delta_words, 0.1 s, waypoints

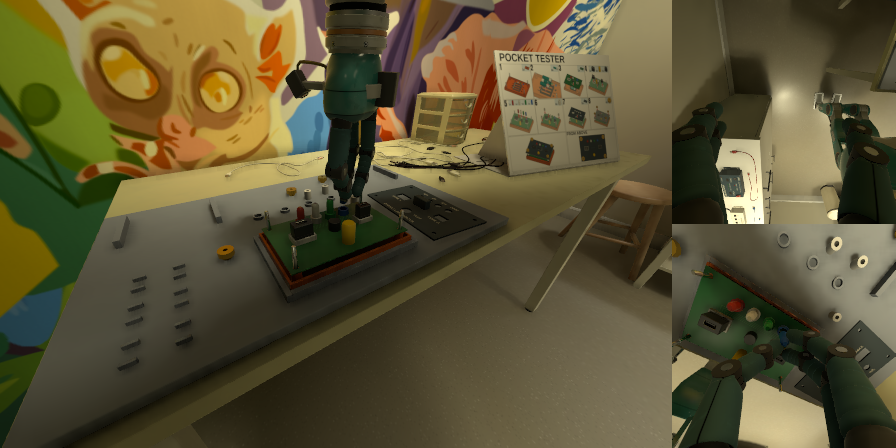R 16 122 303, -2 100 7, 40 -6 91, 0, tips 0 -9 145, 12 11 148, -12 5 145. L -558 -184 -146, 0 100 0, 86 0 52, 126, tips 0 75 145, 12 -74 147, -12 -74 147. Base. Head -31 31. Camera 203, 0 51 86, 100 0 0

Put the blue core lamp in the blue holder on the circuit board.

R down 3 tipaway 2 tipright 1t500504498i500493498m500501501 L right 0 B500500500 E501500
